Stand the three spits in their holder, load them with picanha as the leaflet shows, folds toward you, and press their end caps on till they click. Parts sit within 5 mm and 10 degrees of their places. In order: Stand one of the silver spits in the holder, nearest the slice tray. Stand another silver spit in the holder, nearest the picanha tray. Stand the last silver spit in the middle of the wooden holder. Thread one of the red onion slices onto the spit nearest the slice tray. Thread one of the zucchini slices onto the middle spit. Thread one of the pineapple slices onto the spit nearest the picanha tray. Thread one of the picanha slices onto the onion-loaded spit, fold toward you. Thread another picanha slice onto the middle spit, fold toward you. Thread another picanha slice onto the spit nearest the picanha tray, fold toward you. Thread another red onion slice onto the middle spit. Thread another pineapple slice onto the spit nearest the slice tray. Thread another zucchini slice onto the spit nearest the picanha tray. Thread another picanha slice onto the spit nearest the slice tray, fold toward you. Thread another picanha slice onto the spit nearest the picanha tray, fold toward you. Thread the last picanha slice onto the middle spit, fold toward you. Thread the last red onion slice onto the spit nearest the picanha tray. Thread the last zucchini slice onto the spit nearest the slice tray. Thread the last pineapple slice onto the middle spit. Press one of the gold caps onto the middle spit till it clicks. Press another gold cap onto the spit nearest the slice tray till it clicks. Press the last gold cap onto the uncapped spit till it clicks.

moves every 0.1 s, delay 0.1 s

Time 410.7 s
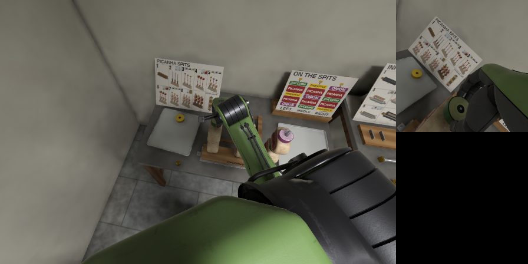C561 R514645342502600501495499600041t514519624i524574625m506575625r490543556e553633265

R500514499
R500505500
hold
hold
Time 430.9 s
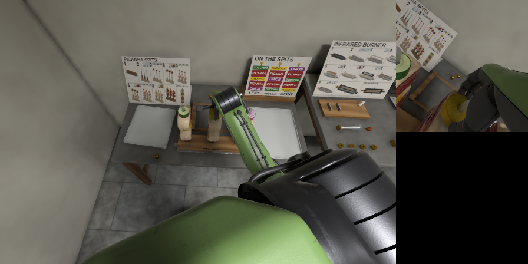C561 R515652357501600501500499600049t515515624i524579625m506579625r490543556e550631273

hold
hold
hold
hold
Rt500504500i500498500m500498500
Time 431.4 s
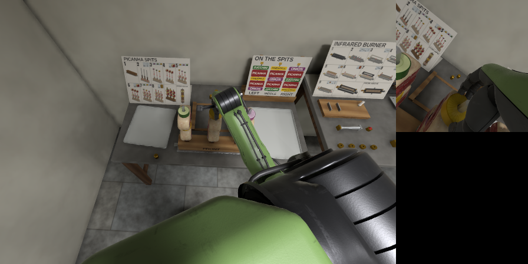C561 R515652357501600501500499600049t515515624i524579625m506579625r490543556e550631273

Rt501500500i500499500m500499500
Rt500498500i500502500m500502500
Rt500497500i500503500m500503500
Rt500497500i500504500m500504500
Rt500493500i500507500m500507500r500499502
Rt500490500i500509500m500509500r500498506
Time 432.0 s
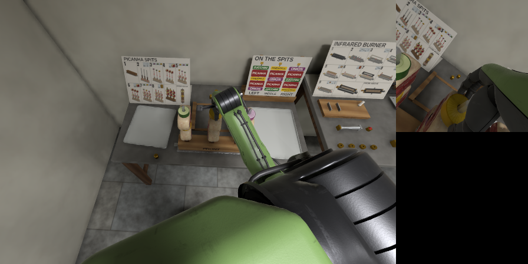C561 R515652357501600501500499600057t515511625i524583625m507583626r490543556e550631273

Rt500492500r500497507
Rr500498506
Rr500500504
Rr500500503
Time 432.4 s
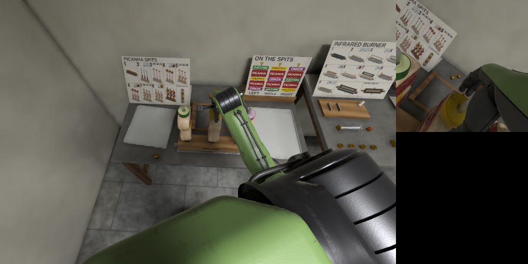C561 R515652357501600501500499600074t515502625i524591625m507591626r490540563e550631273

hold
R500493500500501500500
R500481499500502500500
R491475499501501502500
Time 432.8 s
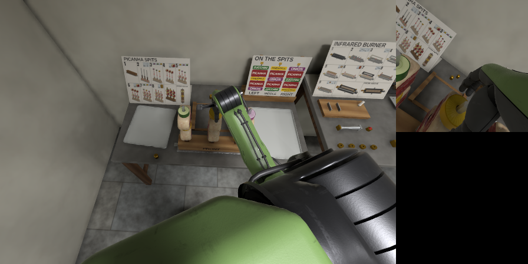C561 R515649357501600501501499600074t515502625i524591625m507591626r490540566e550631274

R475478498504498507500
R464484496506495510500
R462490495506494511500
R471494496505496508500
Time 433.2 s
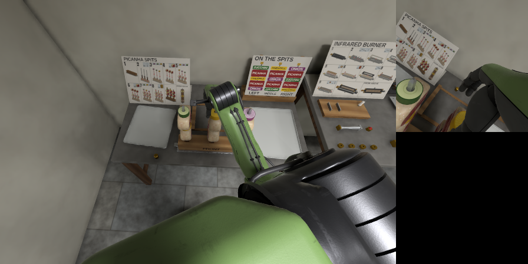C561 R503641356490599507497493600074t515502625i524591625m507591626r490540566e544632275

R487498498502498504500
R497500500
hold
hold
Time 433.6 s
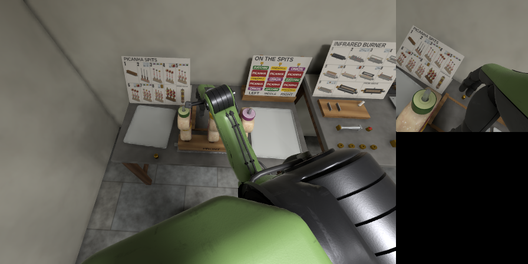C561 R498640355485598510495490599074t515502625i524591625m507591626r490540566e539633272

hold
hold
R499500500
hold
hold
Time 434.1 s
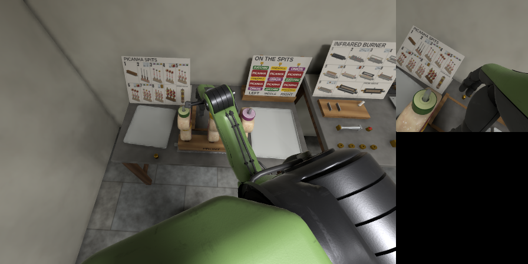C561 R497640355485598509495490599074t515502625i524591625m507591626r490540566e539633272

hold
B500500501
B502500508
B506500522
B511500538
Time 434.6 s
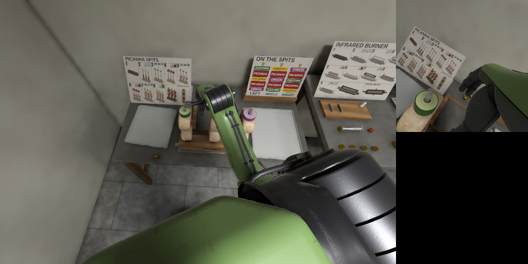C561 R497640356485598510495490599074t515502625i524591625m507591626r490540566e539633272

R497501502500500500500 B515501551
B518501561
B520501567
R499500500 B520501569
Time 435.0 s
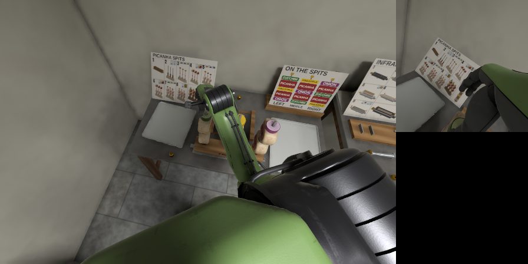C561 R497640355484598509495490599074t515502625i524591625m507591626r490540566e540633270

B520501569
B519501564
B517501556
B513501545
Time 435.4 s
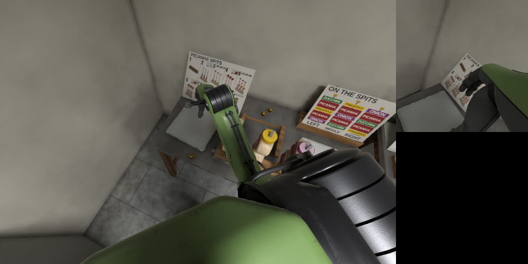C561 R497640355484598509495490599074t515502625i524591625m507591626r490540566e540633270

B509500532
R502499498 B504500516
hold
R502499498
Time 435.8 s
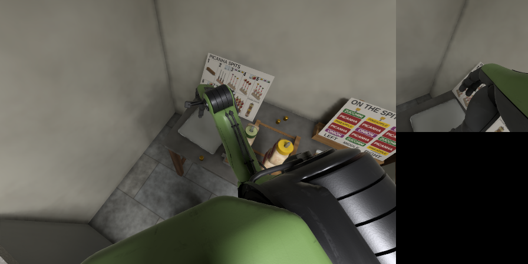C561 R498640355485598509495490599074t515502625i524591625m507591626r490540566e539633272

hold
hold
hold
hold
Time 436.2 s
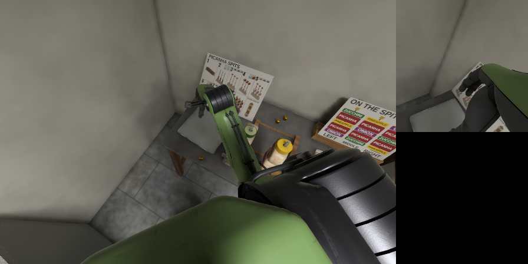C561 R497640355485598510495490599074t515502625i524591625m507591626r490540566e539633272

hold
R500502499i499499500m500499500
R501515500498500499500t500509500i499491500m500491500
R501530500496499499500t500512500i500488500m500488500
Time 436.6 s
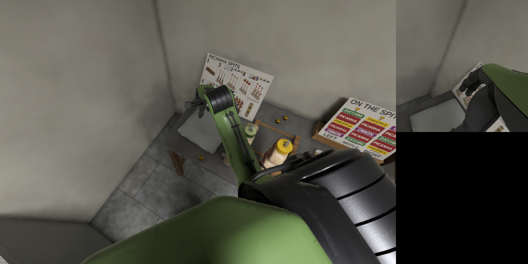C561 R497641355485598509495490599073t515502625i524590625m507590626r490540566e539633272

R501547499496499498500t500511500i500488500m500488500
R503559496495499498500t500510500i500490500
R505565493495499499500t500508500i500495500m500494500
R505566491496499499500t500502500i500497500
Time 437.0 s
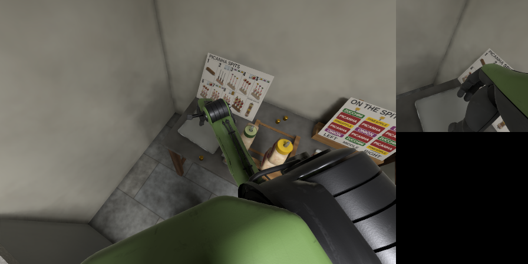C561 R499663354487599502493498600045t515516625i524575625m507577626r490540566e540634266

R506565489497499499500t500503500
R507564487498499500500t500503499i500497499m500497499
R509564483t500502500i500499500m500499500
R510563480500499501500
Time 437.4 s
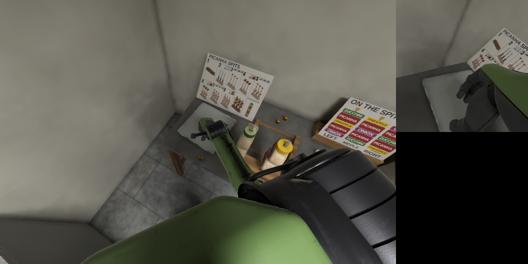C561 R501692349488599497492502600037t515520624i524573625m506573625r490540566e541635260

R512561477m500501500
R513557476501499501500
R514547478502500501500
R513535482502500501500
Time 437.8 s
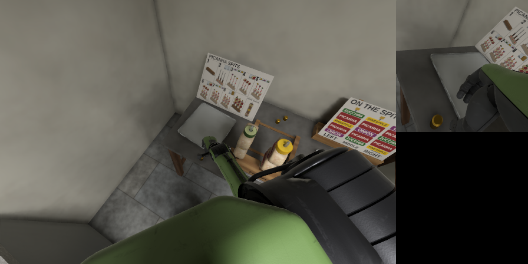C561 R506718339487599497491502600038t515520625i524573625m507573625r490540566e541636256

R508518490
R503505497
hold
hold
hold
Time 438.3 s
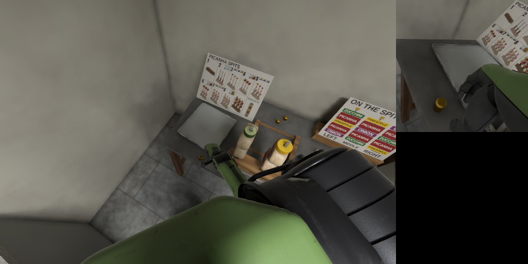C561 R509725335486599499491500600038t515520625i524573625m507574625r490540566e542636255

R500500500
R493504503500499500500
R480510507500497500500
R476514507500496500500
R482517505500497500500
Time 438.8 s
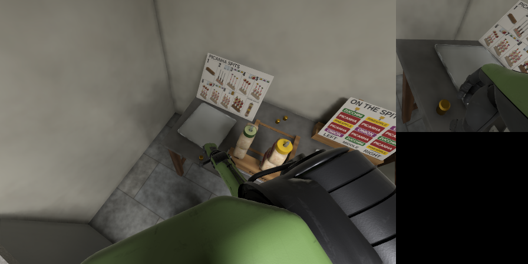C561 R505727337486599498489500599038t515520625i524573625m507574625r490540566e538636259

R491517503500498500500
R496515501
R499511499
hold
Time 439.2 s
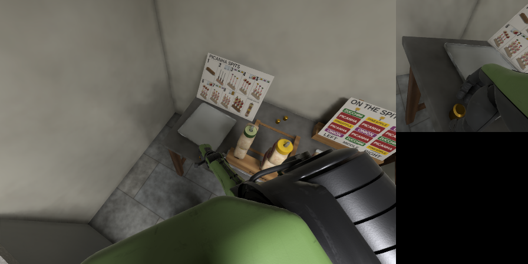C561 R500734338486599498485500599038t515520625i524573625m507574625r490540566e531635267

R500501500
hold
hold
hold
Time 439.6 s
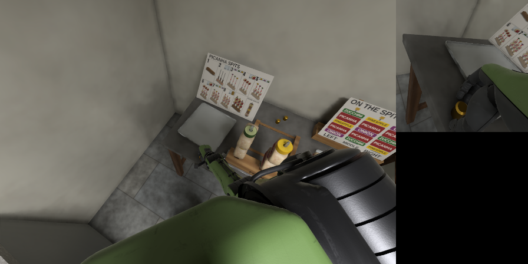C561 R500735338486599498485500599038t515520625i524573625m507574625r490540566e530634269

hold
R501500500
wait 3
Rt500509500i500491500m500492500
Rt500512500i500488500m500488500
Rt500504500i500498500m500499500
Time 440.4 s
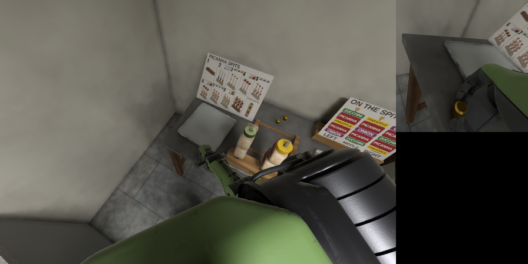C561 R501735338486599498485500599030t515524625i524568626m507569625r490540566e531634269

Rt500508498i500497499m500497499r500500499
Rt501512497i499495498m500495498r500500497
Rt501512497i499493498
Ri499494499r500500497
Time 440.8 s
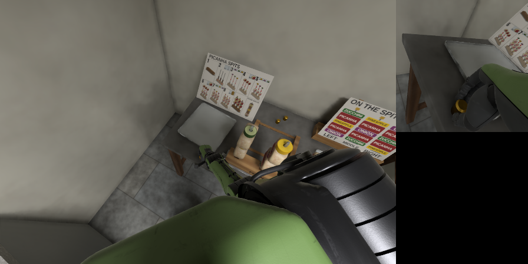C561 R501735338486599498485500599017t515532624i524564625m507564625r490540564e531634269

Rr500500497
R500497500
R500490500m499496499r500500497
R500482503r500501497
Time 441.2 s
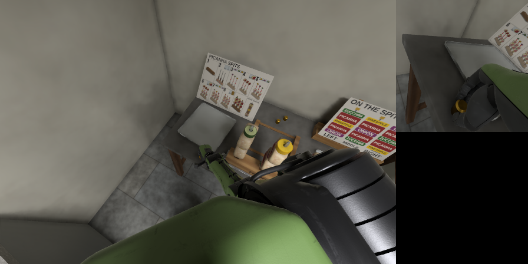C561 R501734338486599498485500599017t515532624i524564625m507564625r490540561e531634268

R501475507500501500500
R503468516500503501500
R505462527499505501500r500501498
R506455533499507500500
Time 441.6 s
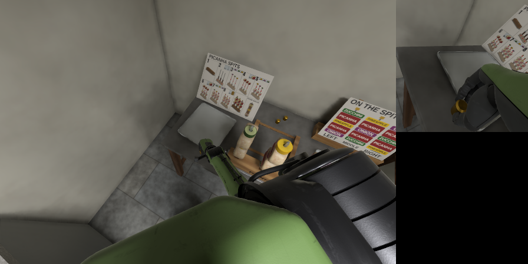C561 R501722343486599498489500599017t515532624i524564625m506564625r490541558e535635262

R506450534499507501500
R508446530500508501500t500509497r500501499
R508443526500508501500
R508442521500508500500
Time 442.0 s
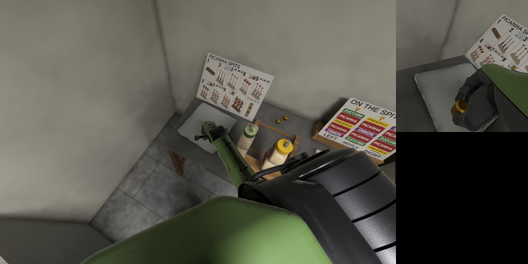C561 R505700356485599499500501600017t515532624i523564625m506564625r490542556e540635266

R508440516500508500500
R509439511500509500500
R509439505500509501500
R509439499500509501500
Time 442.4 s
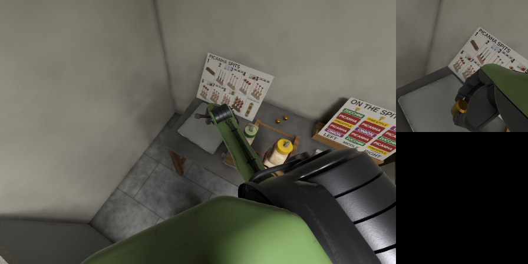C561 R508673363484599501513501599017t515532624i523564625m506564625r490543556e545633270

R510439493500509501500
R510439488501509501500
R511441483501509501500
R511449481500509500500
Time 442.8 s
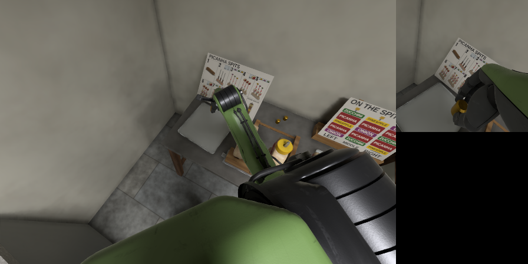C561 R513647359482598505527500596017t515532624i523564625m506564625r490543556e550631275

R509461481500507500500
R506475486500505500500
R502490494500502500500
R500498499
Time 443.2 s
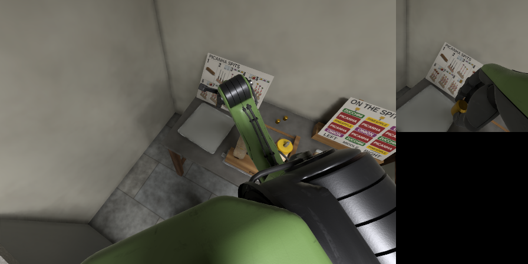C561 R516632352482598508536499593017t515532624i523564625m506564625r490543556e553629279

hold
hold
B499500496
B495500485
Rt502509498 B490500469
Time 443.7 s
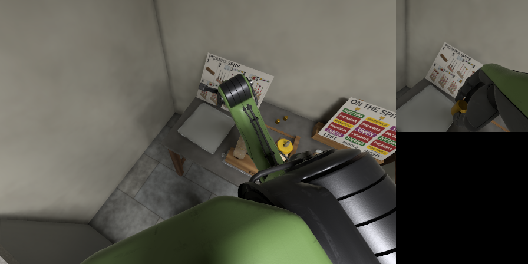C561 R516632352483598507536499593017t515532624i523564625m506564625r490543556e554629279

B486501454
R503499497 B482501442
B479501434
B478501430
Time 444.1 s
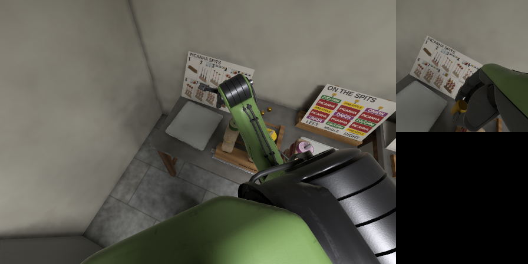C561 R517632352483598507536499593017t515532624i523564625m506564625r490543556e554629278

B478502430
B479501434
B482501443
B486501453
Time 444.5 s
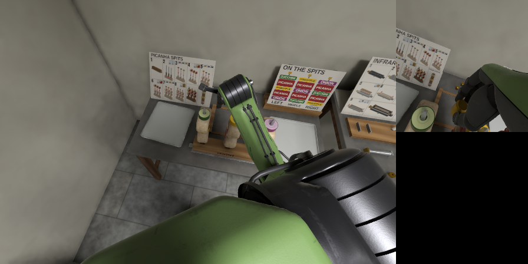C561 R516632352483598508536499593017t515532624i523564625m506564625r490543556e553629279

B490501467
R498500502 B494500484
R497500502
hold
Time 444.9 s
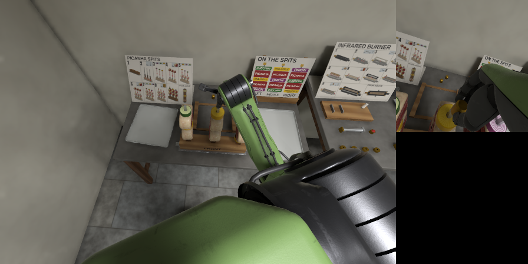C561 R516632353482598508536499593017t515532624i523564625m506564625r490543556e553629279

hold
hold
hold
R508501502499503499500
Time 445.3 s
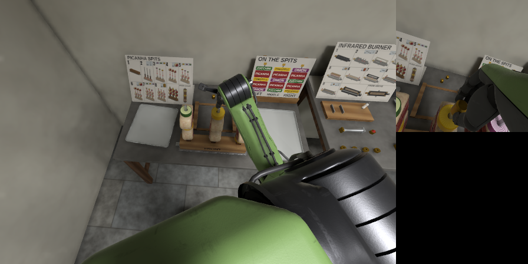C561 R516632352482598507536499593017t515532624i523564625m506564625r490543556e553629279

R516504506499506498500
R520505508498508497500
R520504507498508497500
R513502504
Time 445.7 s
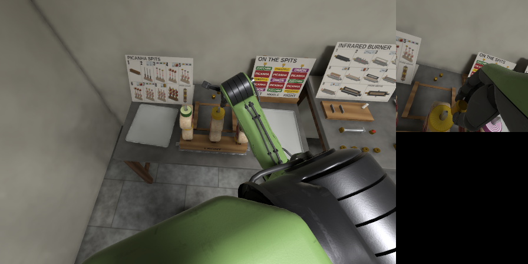C561 R522633355486599507543500590017t515532624i523564625m506564625r490543556e557627280

R505500501
hold
R499499500500500500500
R498500500500499500500
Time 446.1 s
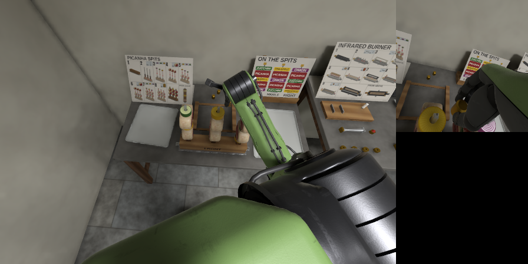C561 R525634356488599507546500589017t515532624i523564625m506564625r490543556e559626281

R489501501500492499500
R479502502500484497500
R479504502500485497500
R485507501501490498500
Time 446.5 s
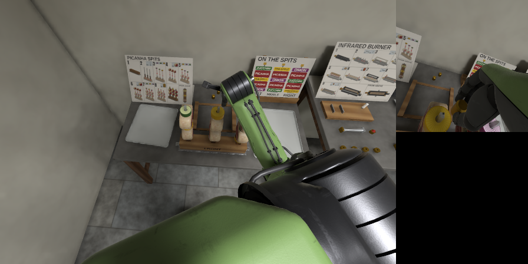C561 R521634356489599505535499594017t515532624i523564625m506564625r490543556e555627281

R493510500501494500500
R499512500t500508498i499494498m500495498
R501513500500499500500
R500514499500498500500
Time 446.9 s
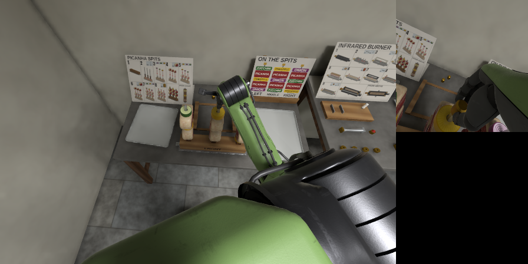C561 R517639357490599505526498597017t515532624i523563625m506564625r490543556e553629278

R499513499
R499512500500499500500
R500508500500499500500
R500503499
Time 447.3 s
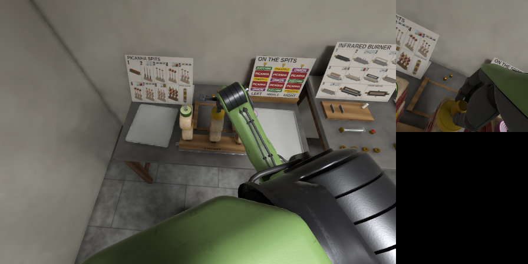C561 R517644357490599505523498597017t514531624i523563625m506563625r490543556e554630275

R501500500
R500497501
R500497501500501500500
hold
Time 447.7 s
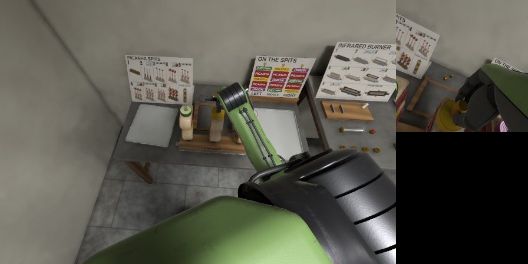C561 R517644356490599504523498597017t515531624i523563625m506563625r490543556e554630275

hold
Rt502510497i499496499m500496499
hold
Rt501506498i500497499m500498499
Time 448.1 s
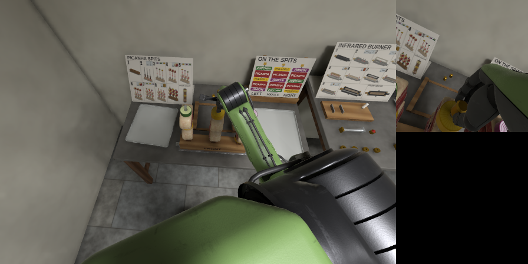C561 R517644356490599504524498597017t515532624i523563625m506564625r490543556e554630275

Rt500501500i500499500m500499500
Rt500498500i500501500m500501500
Rt500497500i500502500m500502500
Rt500497500i500503500m500504500
Rt500493500i500506500m500506500r500499502
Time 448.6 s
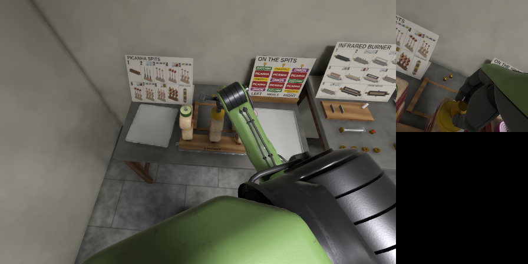C561 R517643357490599505524498597022t514529624i523565625m506566625r490543556e554630276

Rt500491500i500509500m500508500r500499505
Ri500507500r500499505
Rr500499506
Rr500499505
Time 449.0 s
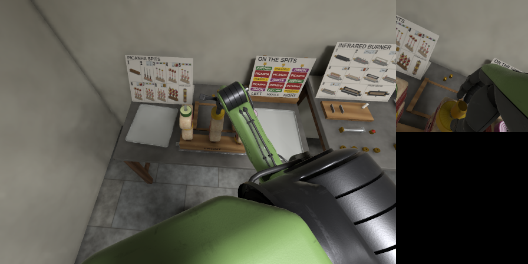C561 R517643357490599505524498597039t514520624i523574625m506574625r490541560e554630276

Rr500499504
R500499499
R500494499t501500500r500500501
R499484499500502500500r500500501
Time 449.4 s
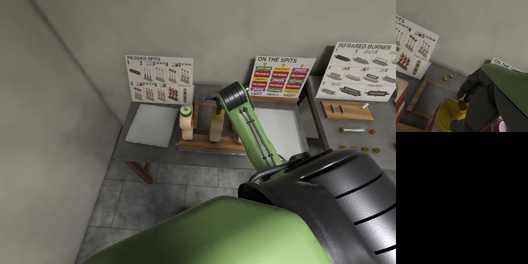C561 R517643356490599505524498597040t514519624i523574625m506574625r490540565e554630275

R504477497500504499500
R518479492501506497500
R532487486501509495500
R544498477500510493500
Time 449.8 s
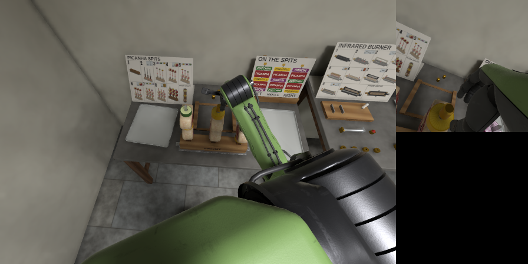C561 R523635354493600506530496595040t515519624i523574625m506574625r490540566e557628279

R550506471500510491500
R551508468499510489500
R549508468498509488500
R548507467497508487500
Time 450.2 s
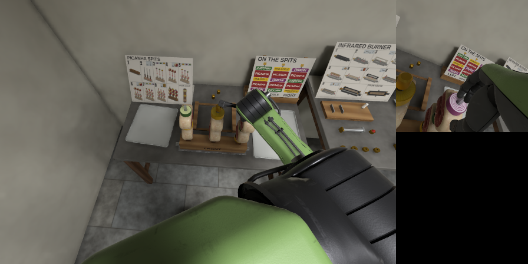C561 R544637342508600506544491590040t515519624i523574625m506574625r490540566e578620272

R547505466496508486500
R547503466495508485500
R543502468495507485500
R534500474496505487500
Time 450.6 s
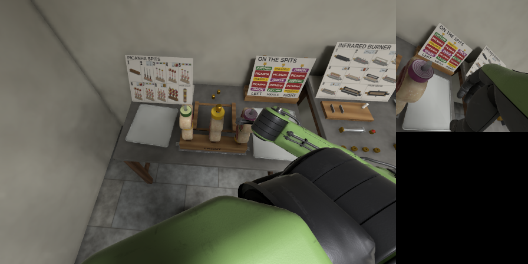C561 R566639327529596498551486585040t515519624i523574625m506574625r490540566e599603265

R524500482497503491500
R511500491
hold
hold
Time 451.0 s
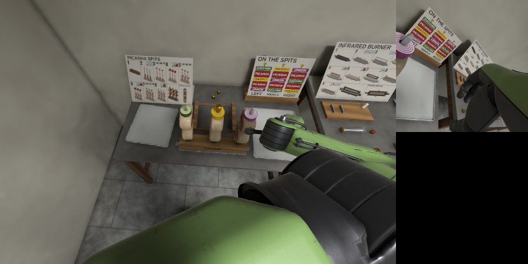C561 R575639320539592494553483583040t515519624i523574625m506574625r490540566e607591265

R500500500500500500500
hold
B501500498
B505500492
